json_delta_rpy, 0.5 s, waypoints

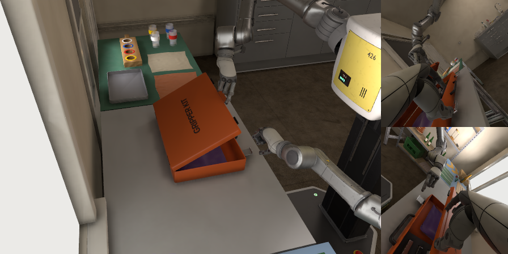R 530 -224 226, 21 0 -98, 6 100 1, 50, tips 11 6 134, 17 96 136, 7 48 68, -11 46 60. L 434 -46 93, 21 -55 -80, -12 80 -58, 35, tips 13 -16 134, 17 -86 135, 7 -47 80, -11 -44 71. Base. Camera 943 821 938, -20 -76 -62, -97 25 0

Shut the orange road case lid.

{"right": {"position": {"x": -38.1, "y": -0.1, "z": -95.6}, "rotation": {"roll": 0.1, "pitch": 7.3, "yaw": 0.0}, "grip": 0.34, "thumb": {"thumb_x": 0.0, "thumb_y": 22.8, "thumb_z": -2.0}, "index": {"index_x": 1.5, "index_y": -24.0, "index_z": -1.3}, "middle": {"middle_x": 0.0, "middle_y": 0.0, "middle_z": -0.1}, "ring": {"ring_x": 0.0, "ring_y": 0.0, "ring_z": -0.1}}, "left": {"position": {"x": -0.1, "y": 0.1, "z": 0.0}, "grip": 0.34, "thumb": {"thumb_x": 0.6, "thumb_y": 0.2, "thumb_z": 0.0}, "index": {"index_x": 0.0, "index_y": -0.1, "index_z": 0.0}, "middle": {"middle_x": 0.0, "middle_y": 0.0, "middle_z": 0.1}, "ring": {"ring_x": 0.0, "ring_y": 0.0, "ring_z": 0.1}}}
